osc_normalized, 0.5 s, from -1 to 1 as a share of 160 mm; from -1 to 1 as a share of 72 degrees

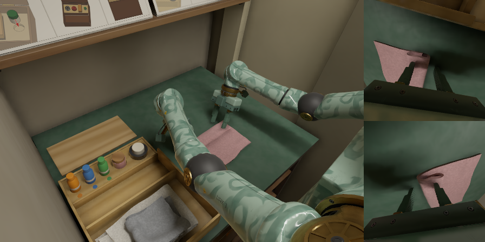R 549 -180 825, -13 41 -90, -99 1 15, 48. L 542 7 826, -19 -23 -95, 98 -1 -19, 48. Base. Camera 135 416 1495, 53 -50 -69, -66 -75 4

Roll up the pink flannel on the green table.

[-0.005, 0.015, -0.034, 0.000, 0.000, 0.000, 0.13, -0.006, -0.008, -0.030, 0.000, 0.000, 0.000, 0.12, 0.000, 0.000, 0.000]
